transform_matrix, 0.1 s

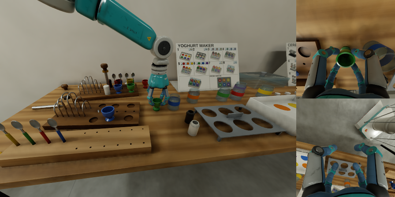R 389 -299 192, 1 1 -100, -2 100 1, 59, tips 0 -36 123, 36 0 123, 0 36 123, -36 0 123. L 529 158 48, 0 1 -100, 94 -34 -1, 42, tips 0 28 124, 29 0 123, 0 -28 123, -28 0 123. Base. Head 24 30. Camera 159 37 284, 79 35 -50, 41 -91 0
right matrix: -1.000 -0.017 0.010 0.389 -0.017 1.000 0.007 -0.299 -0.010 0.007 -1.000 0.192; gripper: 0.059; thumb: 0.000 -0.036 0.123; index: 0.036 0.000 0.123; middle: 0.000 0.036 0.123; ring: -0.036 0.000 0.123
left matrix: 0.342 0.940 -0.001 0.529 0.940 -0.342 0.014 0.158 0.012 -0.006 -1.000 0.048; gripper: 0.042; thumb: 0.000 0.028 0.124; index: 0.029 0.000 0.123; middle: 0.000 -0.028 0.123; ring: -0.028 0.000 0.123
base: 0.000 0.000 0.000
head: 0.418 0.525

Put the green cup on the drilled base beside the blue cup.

right thumb: 0.000 -0.037 0.123; index: 0.037 0.000 0.123; middle: 0.000 0.037 0.123; ring: -0.037 0.000 0.123
left matrix: 0.341 0.940 -0.004 0.529 0.940 -0.341 0.014 0.158 0.012 -0.008 -1.000 0.048; gripper: 0.025; thumb: 0.000 0.013 0.117; index: 0.005 0.000 0.112; middle: 0.000 -0.005 0.112; ring: -0.005 0.000 0.112
head: 0.416 0.525
